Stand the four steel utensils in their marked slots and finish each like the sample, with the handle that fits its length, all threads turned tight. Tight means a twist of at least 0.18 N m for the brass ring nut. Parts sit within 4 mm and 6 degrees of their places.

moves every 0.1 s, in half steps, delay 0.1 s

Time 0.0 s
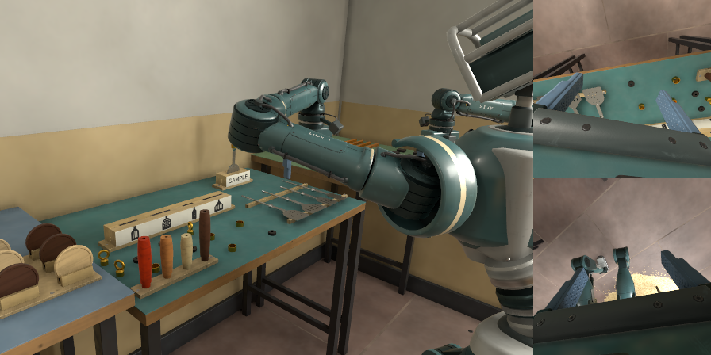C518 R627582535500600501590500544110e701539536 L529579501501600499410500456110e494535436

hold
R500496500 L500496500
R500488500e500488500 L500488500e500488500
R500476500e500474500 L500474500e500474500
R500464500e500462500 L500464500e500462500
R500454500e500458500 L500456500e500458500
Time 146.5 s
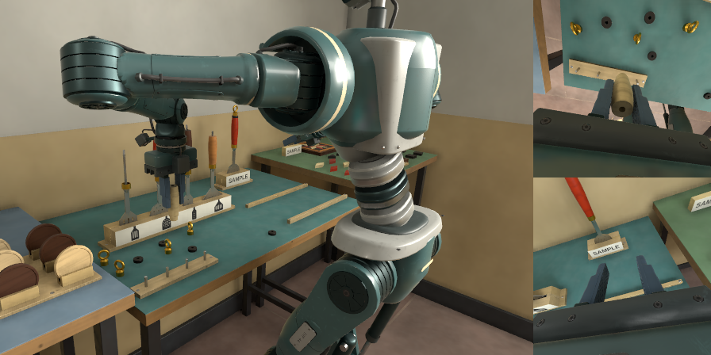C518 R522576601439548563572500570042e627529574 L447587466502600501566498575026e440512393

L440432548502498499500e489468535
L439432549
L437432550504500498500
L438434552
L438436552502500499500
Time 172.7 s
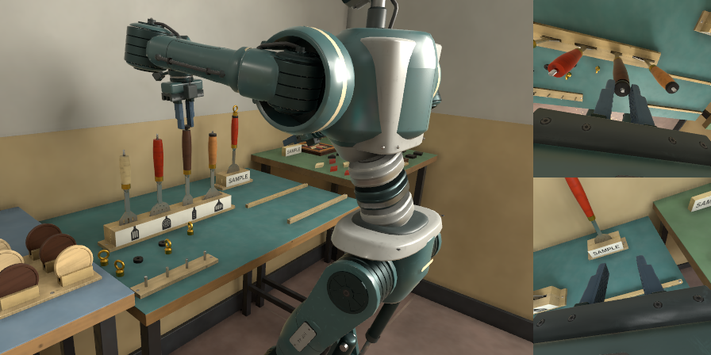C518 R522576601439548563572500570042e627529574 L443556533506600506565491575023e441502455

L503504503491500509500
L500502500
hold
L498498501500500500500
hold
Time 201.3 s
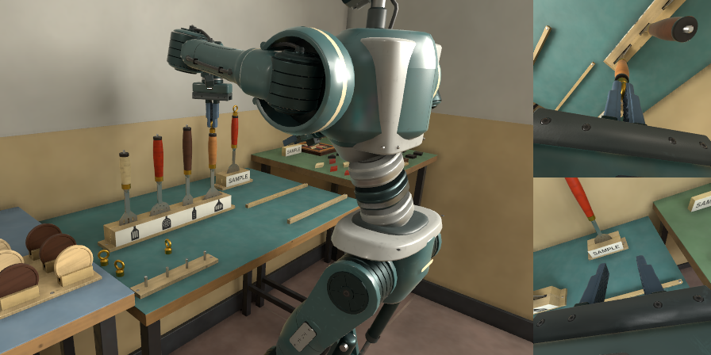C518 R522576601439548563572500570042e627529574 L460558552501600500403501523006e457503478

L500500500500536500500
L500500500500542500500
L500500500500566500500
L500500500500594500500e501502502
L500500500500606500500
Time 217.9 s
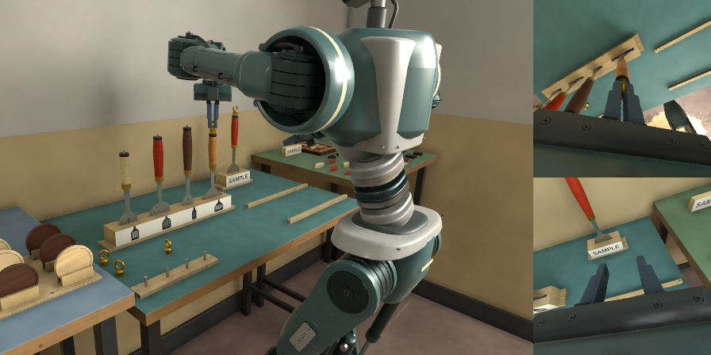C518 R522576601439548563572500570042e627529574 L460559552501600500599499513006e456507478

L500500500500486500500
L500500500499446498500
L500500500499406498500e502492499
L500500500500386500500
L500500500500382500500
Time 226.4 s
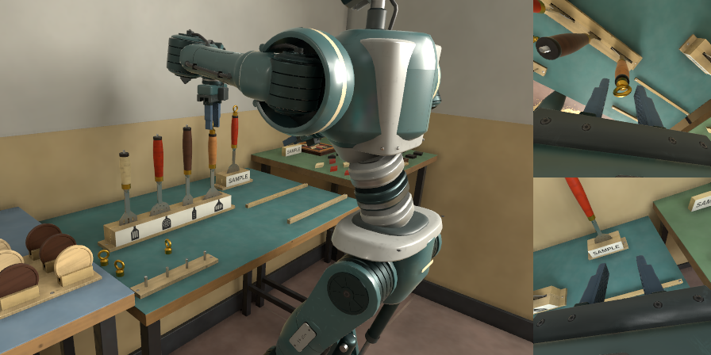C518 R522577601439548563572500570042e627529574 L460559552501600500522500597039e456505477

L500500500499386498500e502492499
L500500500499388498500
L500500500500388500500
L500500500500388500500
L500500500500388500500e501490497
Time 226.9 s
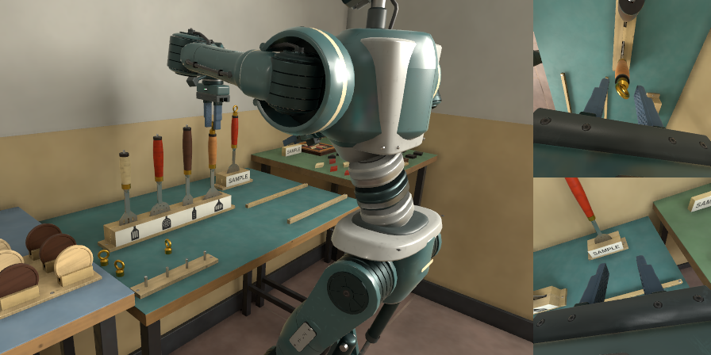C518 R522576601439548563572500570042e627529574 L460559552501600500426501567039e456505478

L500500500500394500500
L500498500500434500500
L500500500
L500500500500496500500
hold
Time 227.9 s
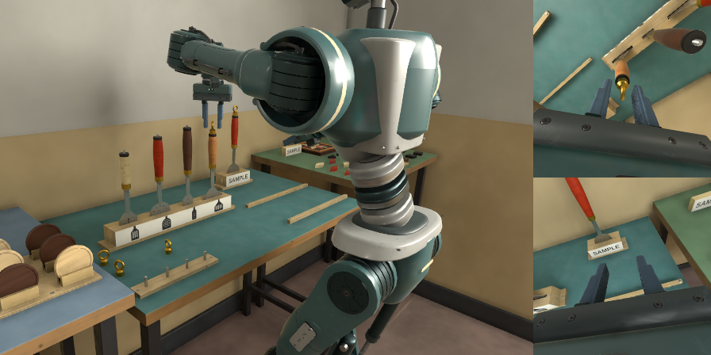C518 R522576601439548563572500570042e627529574 L460559552501600500400501505027e457504478

L500502500500574500500
L500502500500594500500e500498500
L500502500498602501500
L500500500500496500500
hold
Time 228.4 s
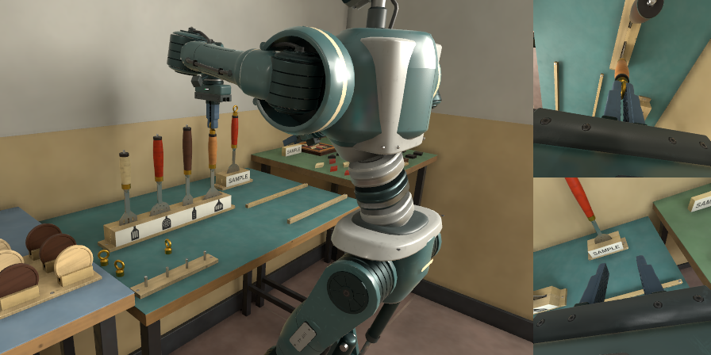C518 R522576601439548563572500570042e627529574 L460559552501600500427501569006e457504478

hold
hold
hold
L500500500500518500500
L500500500500534500500
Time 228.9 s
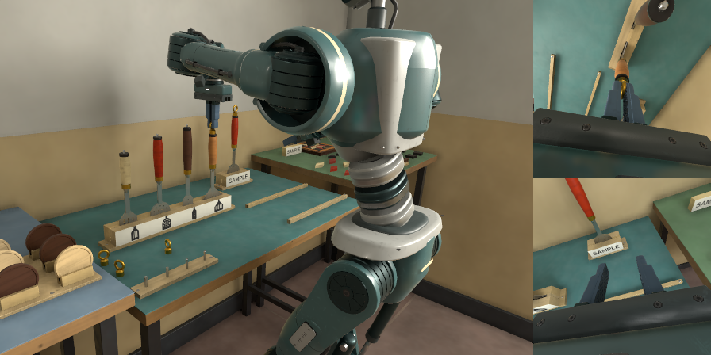C518 R522576601439548563572500570042e627529574 L460559552501600500416501554006e456505477

L500500500500528500500
hold
hold
L500500500500502500518
hold
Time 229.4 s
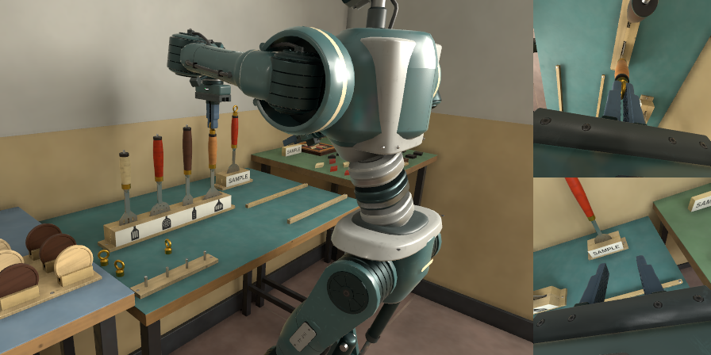C518 R522576601439548563572500570042e627529574 L460559552501600500424501566006e456505478

hold
hold
L500496500
L500478500
L501458497500498500500
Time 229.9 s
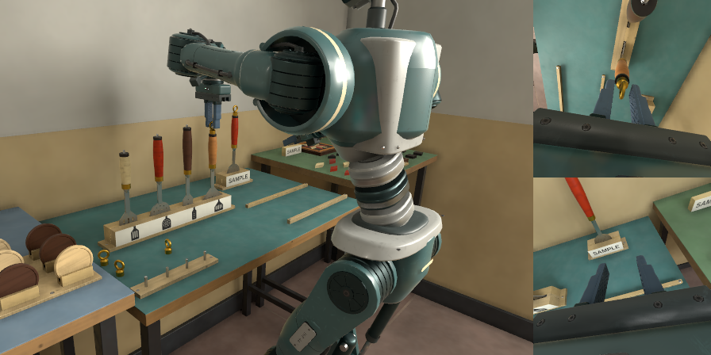C518 R522576601439548563572500570042e627529574 L460558552501600500425501566024e456505478

L498452481500490500500
L494458461500478500500e473470464
L488482433500468500500e453478438
L484510411500462500500e439494418
L481536403499458498500e441508410
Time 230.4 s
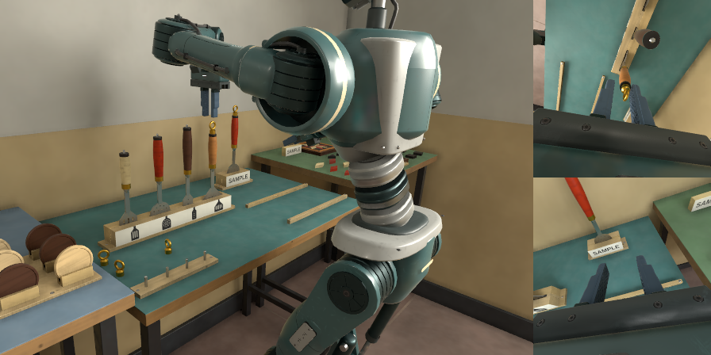C518 R522577601439548563572500570042e627529574 L458550542500600500414500551024e451499470

L481554408499458498500
L481566412497458499500
L480568415499456498500
L479570418500456500500
L478574420500456500500
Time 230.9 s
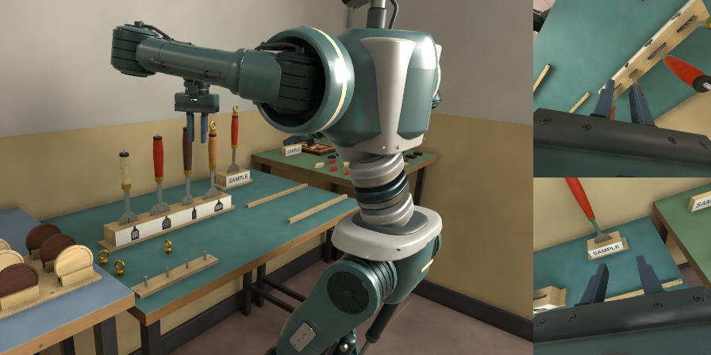C518 R522576601439548563572500570042e627529574 L453565517501600500401501513024e438504446

L477576425499458498500e484528430
L476576425499458498500
L475576428498456501500
L475580428498456501500
L476582432500458500500
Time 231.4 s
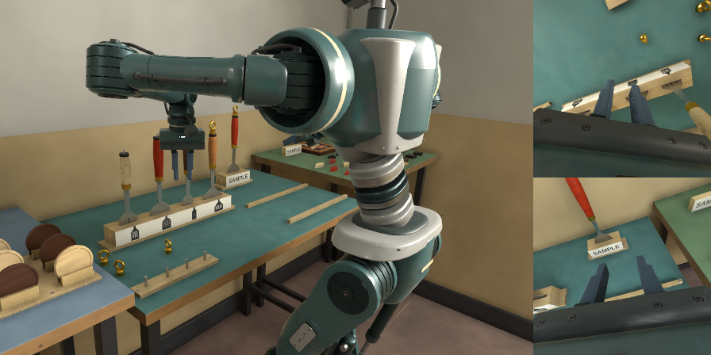C518 R522576601439548563572500570042e627529574 L447586496500600500404500472024e434512426

L475584434500458500500
L477588444500458500500e504528461
L482590453500460500500
L489576470500470500500
L495556485500480500500
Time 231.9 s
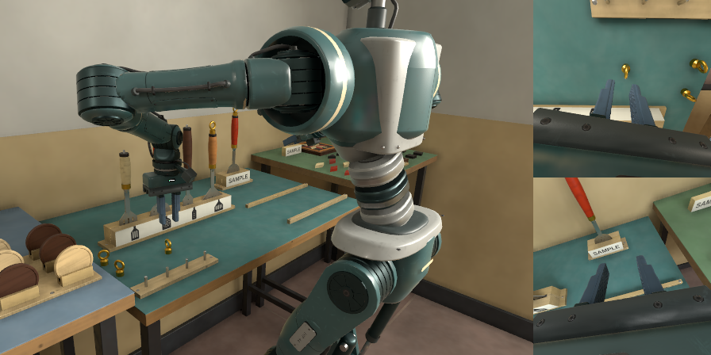C518 R522576601439548563572500570042e627529574 L442610481501600500422500438024e435522414

L498530496
hold
hold
hold
hold
L498514501500494500500
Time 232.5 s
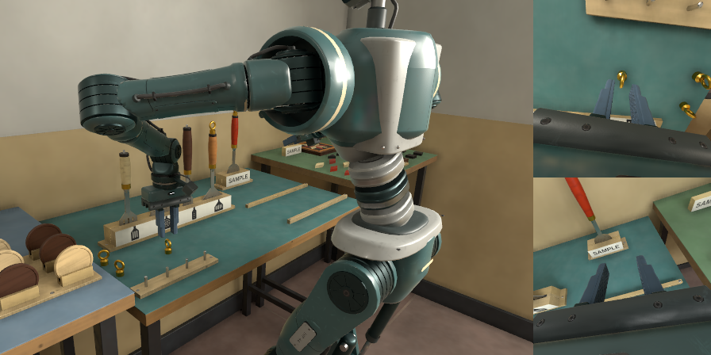C518 R522576601439548563572500570042e627529574 L441615480501600500426500433024e435525414

L498532501500488500500
L501542502500490500500
L501540502
L500524500
L499508498
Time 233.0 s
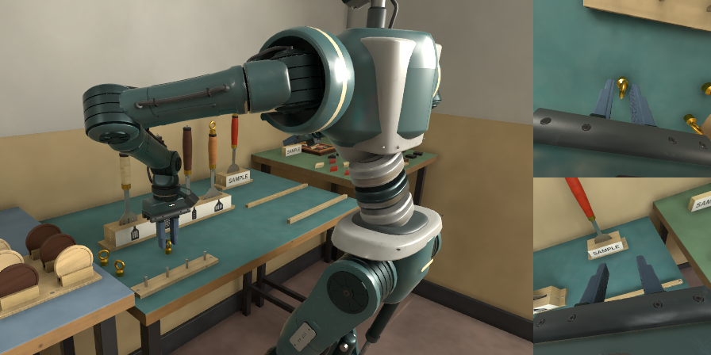C518 R522576601439548563572500570042e627529574 L441624480501600500430500429024e436530416

hold
hold
L500500500500500500476
hold
hold
hold
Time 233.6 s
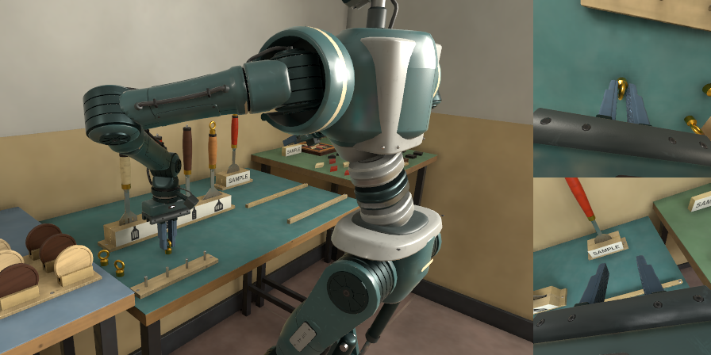C518 R522576601439548563572500570042e627529574 L441624480500600500430500429010e436530416

hold
hold
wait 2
L502474504500492500500
L501446508500482500500e495472494
L500420520500462500500
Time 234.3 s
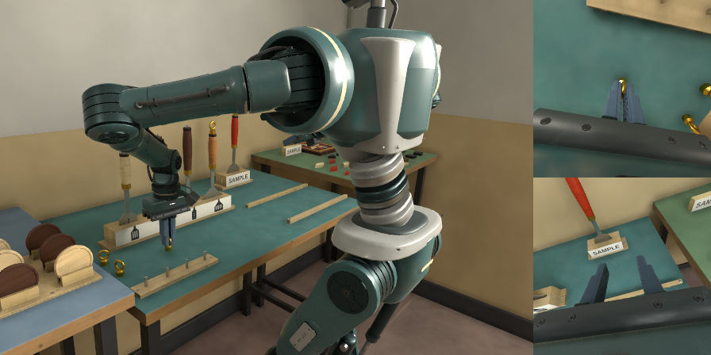C518 R522576601439548563572500570042e627529574 L441620480501600500433500426006e436529416

L500406530500446500500
L503400540500440500500
L503402547500440500500
L503404551500440500500e495462533
L501406552500438500500e496458541
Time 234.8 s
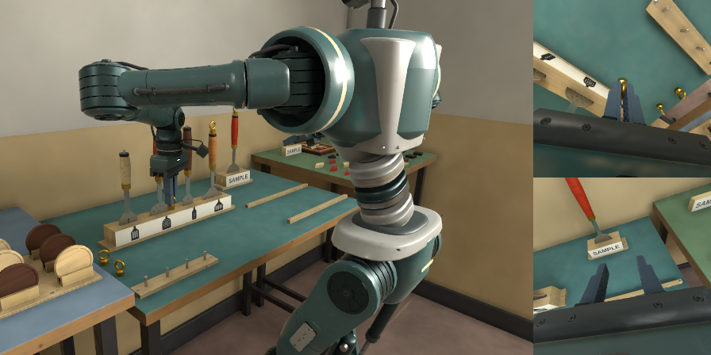C518 R522576601439548563572500570042e627529574 L442595490500600500477500403006e434520418

L500408555499438498500
L501408556499440498500
L500410559500440500500
L499412562500438500500
L498414564500438500500
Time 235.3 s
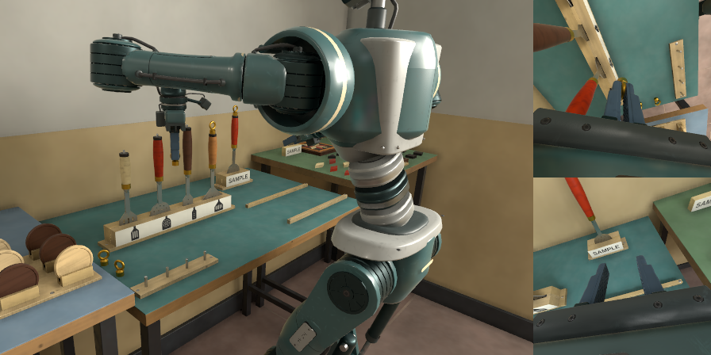C518 R522576601439548563572500570042e627529574 L441570506501600500534499406006e434510430

L498418569500440500500e518454564
L500424574501440502500
L504432577501442502500
L505450566500454500500
L506468548500468500500
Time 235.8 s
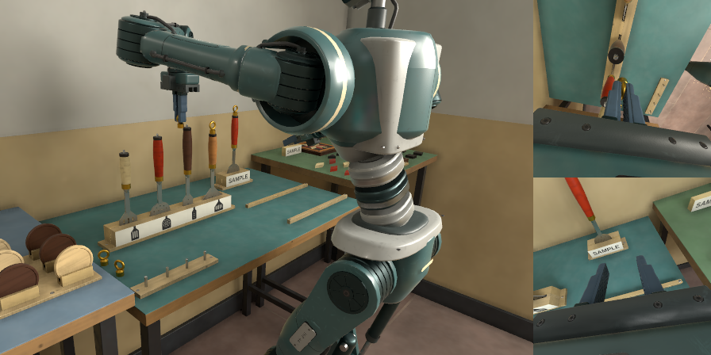C518 R522576601439548563572500570042e627529574 L441549525501600499579499439006e439500449

L502486525501482502500
hold
L500500500
hold
hold
L502502504
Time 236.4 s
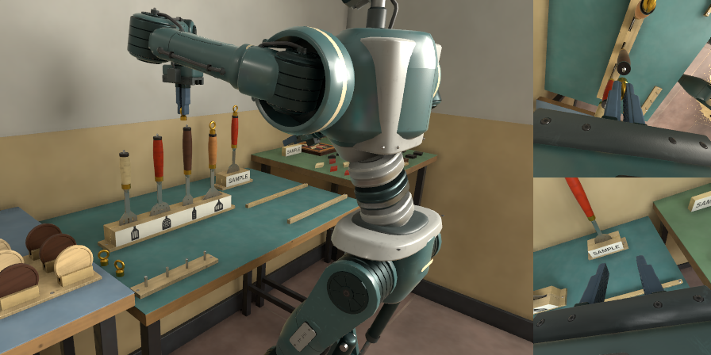C518 R522576601439548563572500570042e627529574 L442546530500600499585499448006e443498456

L503504507
L506504508
L506504508
L505504506
L505506506
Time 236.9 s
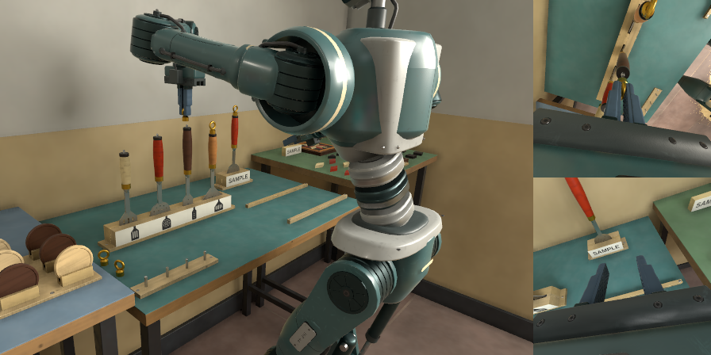C518 R522576601439548563572500570042e627529574 L443547532500600499585499448006e443498458

L503508507
L502508505
L501508502
L500510500
L500510500
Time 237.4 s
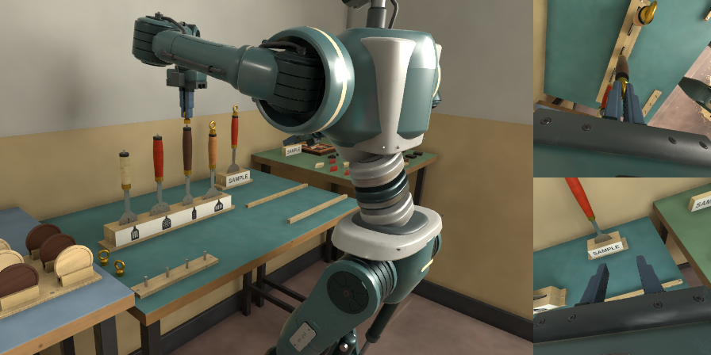C518 R522576601439548563572500570042e627529574 L444549533500600499585499448006e444499459

L500510500
hold
hold
hold
L500500500500528500500
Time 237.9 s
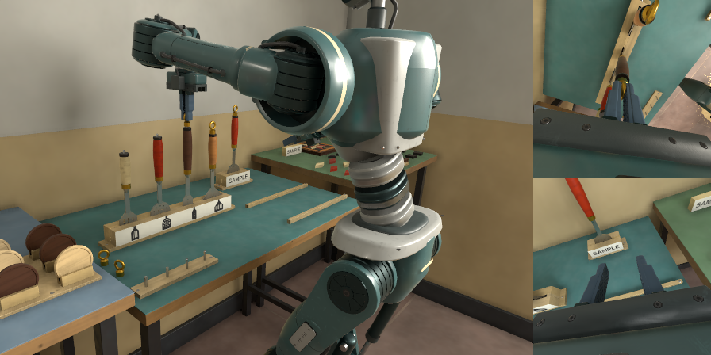C518 R522576601439548563572500570042e627529574 L444551533500600499585499448006e444500459

L500500500499560498500
L500500500499586498500e501500502
L500500500499606498500
L500500500499616498500
L500500500499612498500
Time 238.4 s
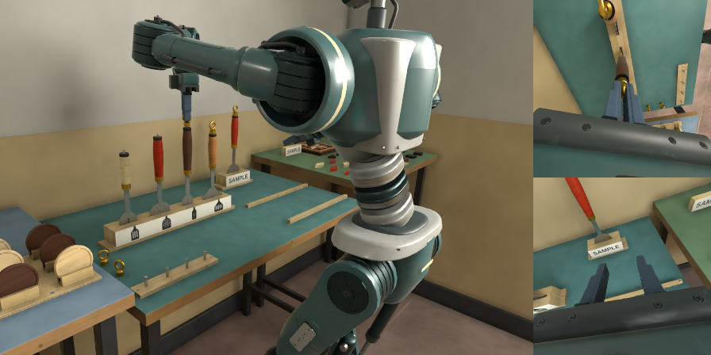C518 R522576601439548563572500570042e627529574 L444551533501600499530499405006e444501459

L500500500499584498500e501500502
L500500500501556497500
L500500500499542498500
L500500500499538498500
L500500500499538498500
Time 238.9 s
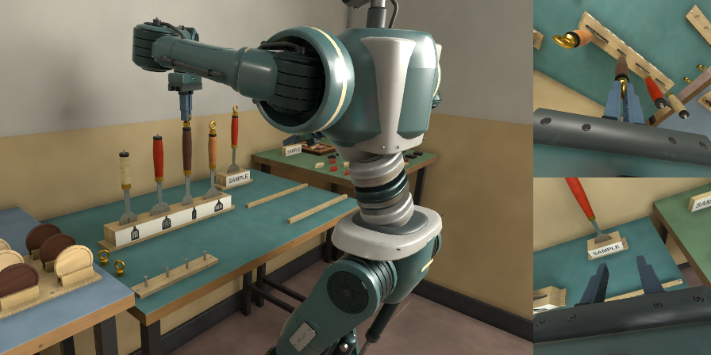C518 R522576601439548563572500570042e627529574 L443551533501600499466500406006e443502459

L502500499500544500500
L502500499500572500500
L500500500499602498500e501500497
L498500501499614498500
L500500500500616500500
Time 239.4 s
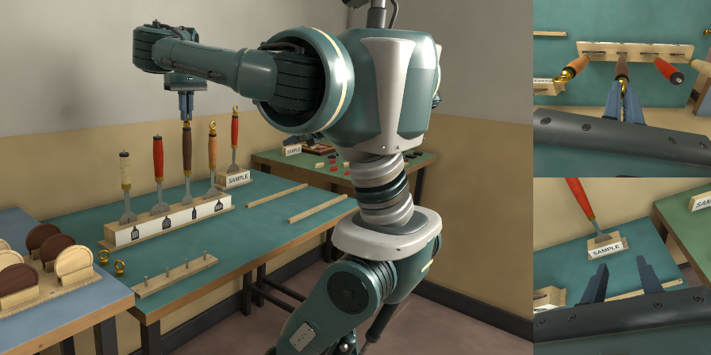C518 R522577601439548563572500570042e627529574 L443551533501600499415501448006e443503459

L500500500500618500500
L500500500500618500500e500500500
L501500502500618500500
L501500502500618500500
R500500500 L500500500500618500500e499502498
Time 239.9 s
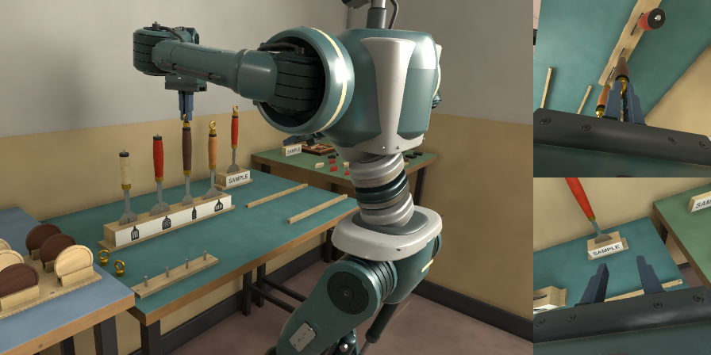C518 R522576601439548563572500570042e627529574 L443551534501600499415501552006e443504459

L500500500502618499500
L500500500502618499500
L500500500502612499500
L501500502502584499500e499498498
L503500501502556499500
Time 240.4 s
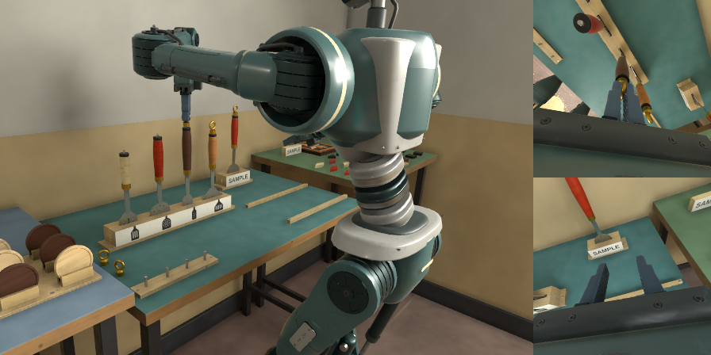C518 R522576601439548563572500570042e627529574 L443551533501600500504500600006e443505459

L502500499502542499500
L500500500502540499500
L500500500502538499500
L501500502500544500500
L501500502500572500500
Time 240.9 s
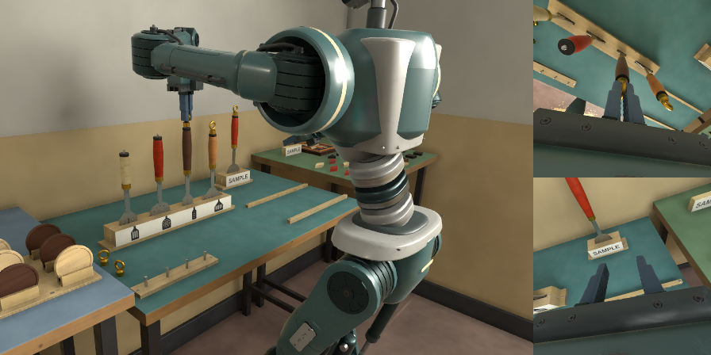C518 R522576601439548563572500570042e627529574 L443551533501600500543499590006e443505459

L500500500502600499500e499498503
L500500500502614499500
L500500500502610499500
L501500502502568499500
L501500502502524499500
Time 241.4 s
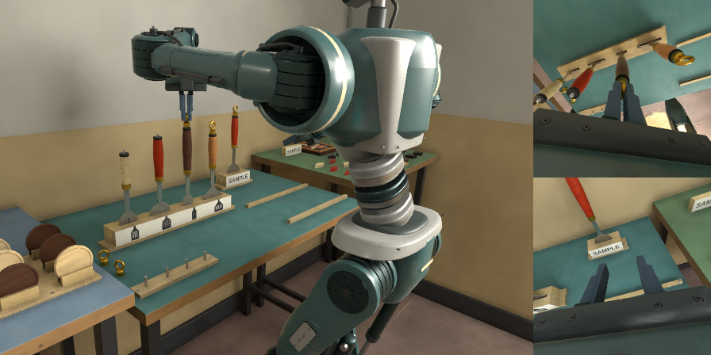C518 R522576601439548563572500570042e627529574 L443551533501600500597499523006e443506459

hold
hold
L500500500500496500533
L500500500500486500500
L500500500500446500500
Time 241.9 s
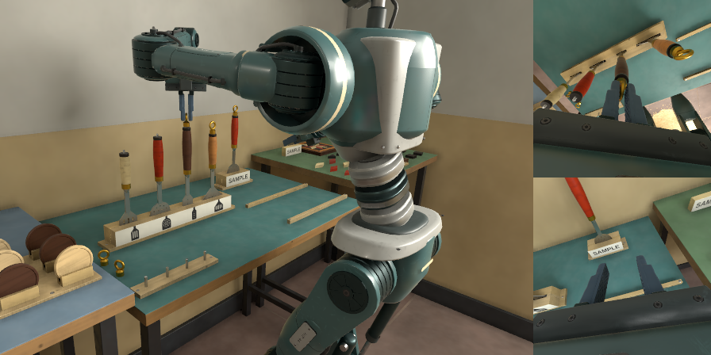C518 R522576601439548563572500570042e627529574 L444551534501600500598499521014e443506459

L499500498500406500500e499494498
L499500498500386500500
L500498500500382500500
L500500500500382500500e501494502
L500500500498382501500
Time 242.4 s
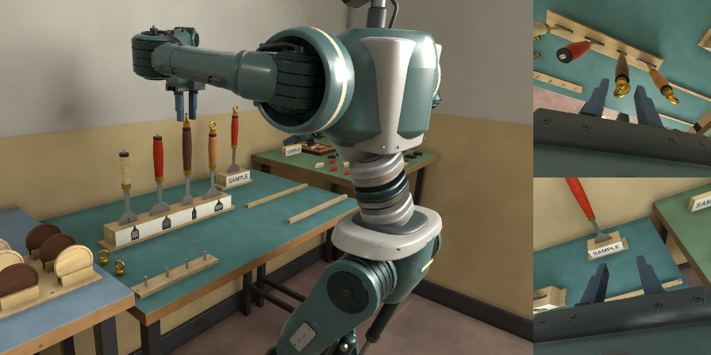C518 R522576601439548563572500570042e627529574 L444551533501600500543500590039e443506459

L500500500500382500500
L500500500500384500500e501492502
L500500500500384500500
L500500500500382500500
L500500500500382500500
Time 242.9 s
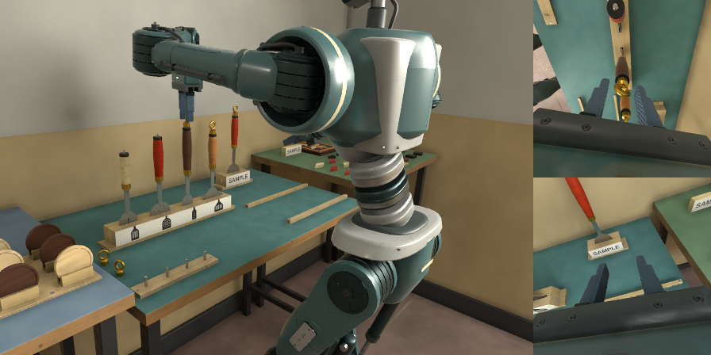C518 R522576601439548563572500570042e627529574 L444551533501600500439501579039e443504459

L500500500500382500500e501496502
L500500500500382500500
L500500500500382500500e501494502
L500500500499382498500
L501500502502382499500e500490496
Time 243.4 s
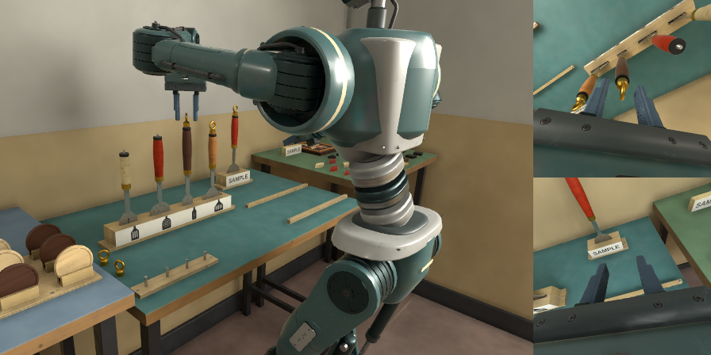C518 R522576601439548563572500570042e627529574 L444551533501600499402501481039e443504459

L501500502500382500500
L500498500500382500500
L500500500500382500500
L499502498500382500500e500494500
L500500500500382500500
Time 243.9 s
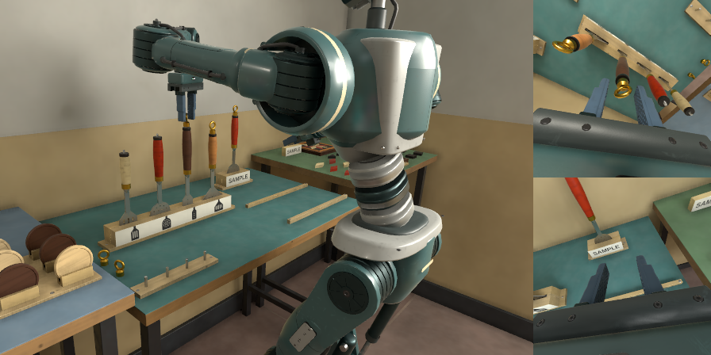C518 R522576601439548563572500570042e627529574 L444551534501600500473500404039e443502459

L500498500502382499500
L498500501502384499500e500492500
L497502499500384500500
L500500500500382500500
L502500499500390500500e502490499
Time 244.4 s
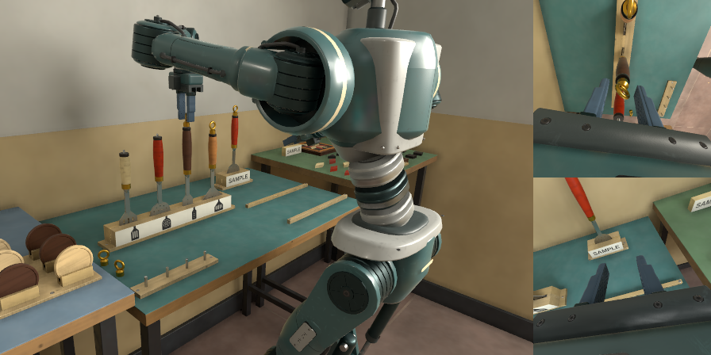C518 R522576601439548563572500570042e627529574 L443551534501600500574500433039e443500459

L500500500500430500500
hold
L500500500
hold
L500500500500500500461
L500500500500504500500
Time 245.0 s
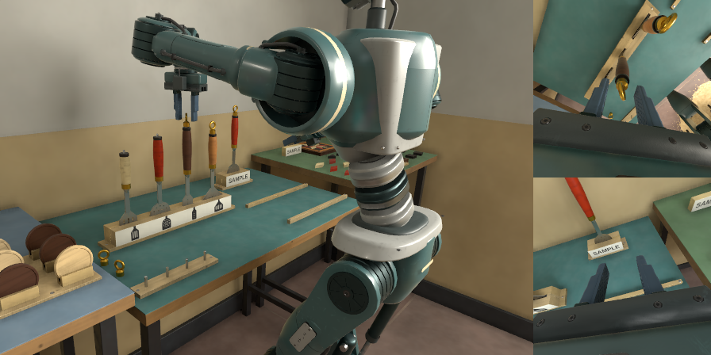C518 R522576601439548563572500570042e627529574 L443551533501600500595500469039e444499459

L500500500500514500500
L500500500500554500500
L500500500500594500500
L500500500500614500500e499506503
L500500500500612500500
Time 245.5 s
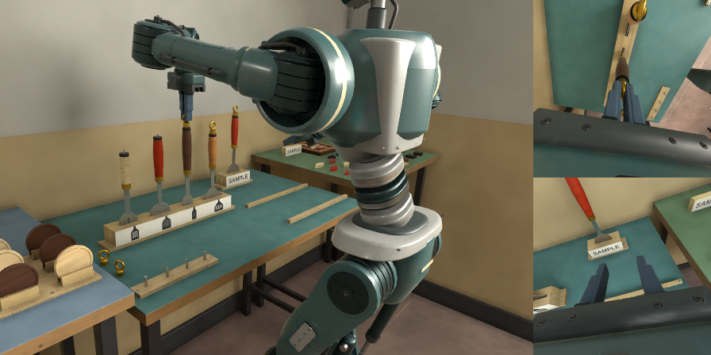C518 R522576601439548563572500570042e627529574 L444551534501600500569500427006e444501459

L500500500500586500500
L500500500500556500500
L500500500500542500500
L500500500500538500500
L500500500500538500500e501496502
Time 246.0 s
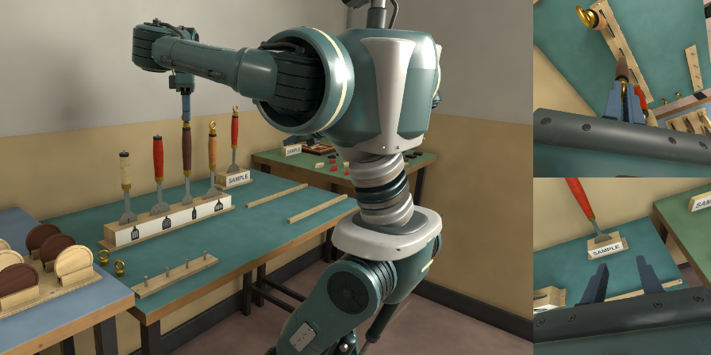C518 R522576601439548563572500570042e627529574 L444551533501600500510500401006e443502459

L500500500500544500500
L500500500501572502500
L500500500501600502500
L500500500500614500500e500502500
L500500500500612500500
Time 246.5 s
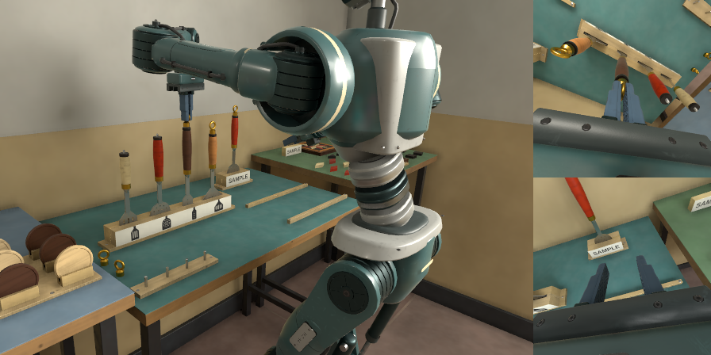C518 R522576601439548563572500570042e627529574 L444551533501600500446500416006e443503459

L500500500500586500500
L500500500501556502500
L500500500500542500500
L500500500500540500500
L500500500500540500500
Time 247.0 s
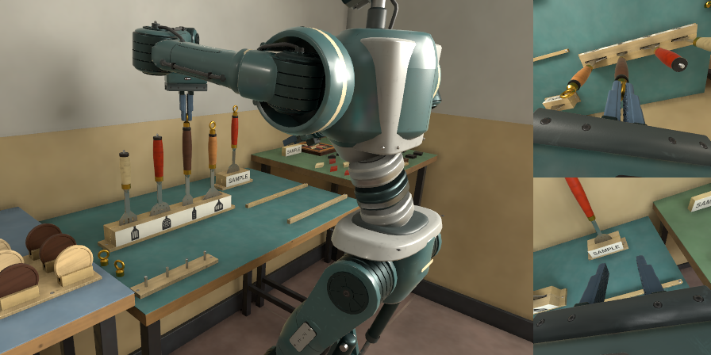C518 R522576601439548563572500570042e627529574 L444551533501600499406501466006e443504459

L500500500500538500500e500498500
L500500500500538500500
L500500500500538500500
L500500500500538500500
L500500500502538499500
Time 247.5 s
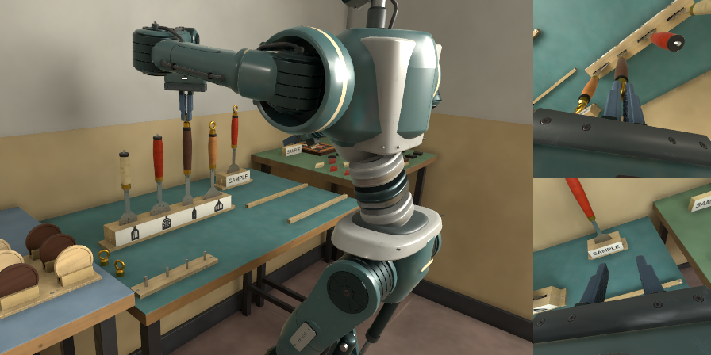C518 R522576601439548563572500570042e627529574 L444551533501600499400501502006e443504459

L500500500502540499500
L500500500500544500500e501496502
L501500502500572500500
L501500502500600500500
L500500500502614499500e498500496
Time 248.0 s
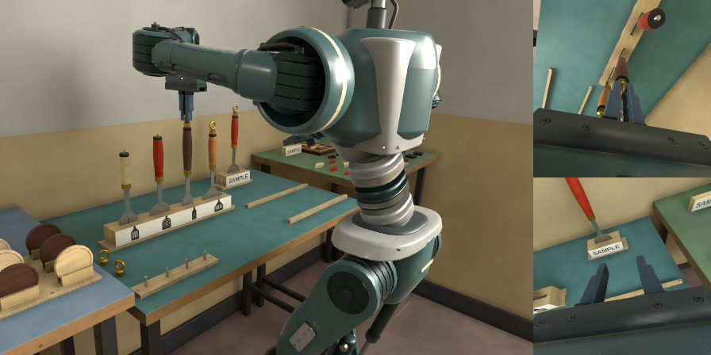C518 R522576601439548563572500570042e627529574 L444551533501600499415501553006e443504459

L500500500502618499500
L500500500500618500500
L501500502500618500500
L501500502500618500500e500500500
L500500500500612500500
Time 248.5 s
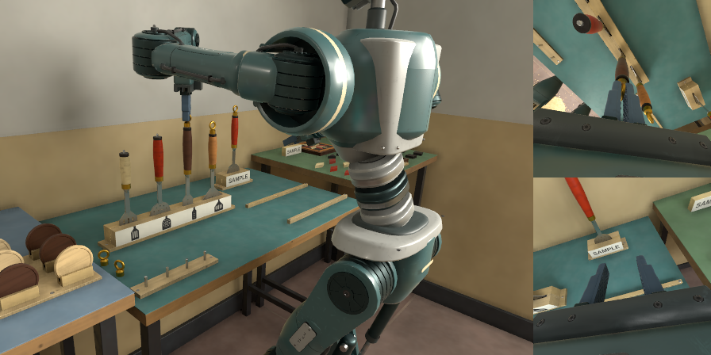C518 R522576601439548563572500570042e627529574 L443551533500600500508500600006e443505459

L500500500500586500500
L500500500500556500500
L500500500500542500500
L500500500500540500500
L500500500500538500500
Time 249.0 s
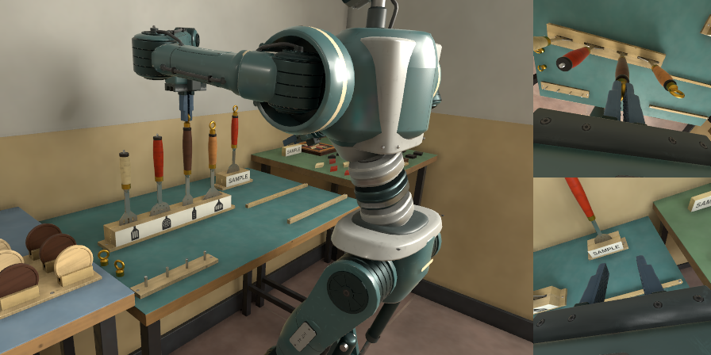C518 R522576601439548563572500570042e627529574 L443551533500600500567500574006e443506459

L500500500500544500500
L500500500500572500500e500496500
L500500500500592500500
L500500500500564500500
L500500500500524500500
